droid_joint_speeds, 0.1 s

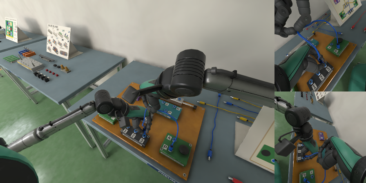R joints 86 26 -77 122 58 -79 53, 383 78 1026, 0 0 -100, 75 66 0, 0, tips 18 39 107, 19 52 108, 6 45 63, -10 43 56, -22 42 51. L joints 18 51 -29 130 59 -63 13, 376 88 893, -13 -22 -97, -76 64 -4, 5, tips 15 -35 124, 24 -53 125, 7 -57 125, -10 -42 56, -22 -42 51. Torso joints 273. Base. Head 18 36. Camera 124 27 1335, 71 24 -66, 30 -95 -3

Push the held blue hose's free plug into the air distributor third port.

[-0.06, 0.01, -0.07, 0.01, -0.10, 0.05, 0.02, 1.00, 0.000, 0.000, 0.000, 0.000, 0.000, 0.000, 0.000, 0.000, 0.000, 0.000, 0.000, 0.000, 0.000, 0.000, 0.000, -0.18, 0.04, 0.01, 0.09, -0.21, 0.24, -0.02, 1.00, 0.000, 0.000, 0.000, 0.000, 0.000, 0.000, 0.000, 0.000, 0.000, 0.000, 0.000, 0.000, 0.000, 0.000, 0.000, 0.000, 0.000, 0.000, 0.00, 0.00, 0.00]
